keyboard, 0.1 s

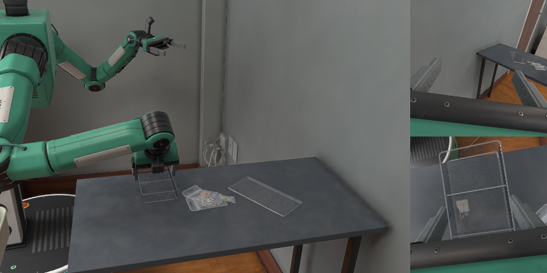R -129 565 964, -12 86 49, 97 -1 25, 93. L -122 357 1606, 79 7 -61, -62 7 -78, 110. Camera 1372, 1 42 91, 100 -2 0

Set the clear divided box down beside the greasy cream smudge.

R> a2 f7 w1 q1 x9
